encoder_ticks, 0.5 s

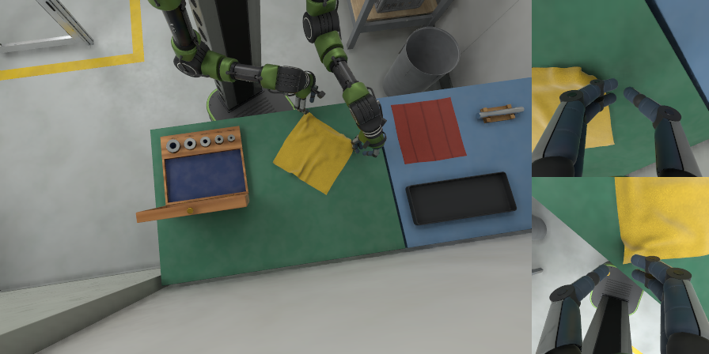R joints -37 -9 115 34 -80 101, 372 57 58, 27 10 -96, 36 -93 0, 30, tips 0 -25 146, 12 23 147, -12 23 146. L joints -13 15 86 -21 -60 -147, 635 126 44, 10 -3 -99, 96 26 9, 8, tips 0 13 146, 12 -12 146, -12 -12 146. Torso joints 698. Base. Camera 698 -356 1111, -16 11 -98, 55 83 0
1631,1944,3361,2438,1135,3202,30,0,-25,146,12,23,147,-12,23,146,1899,2215,3022,1814,1371,379,8,0,13,146,12,-12,146,-12,-12,146,698,0,0,2048

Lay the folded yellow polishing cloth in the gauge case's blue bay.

1654,1951,3375,2429,1136,3251,58,0,-42,146,12,40,147,-12,40,146,1899,2215,3022,1814,1371,380,36,0,30,146,12,-29,146,-12,-29,146,698,0,0,2048
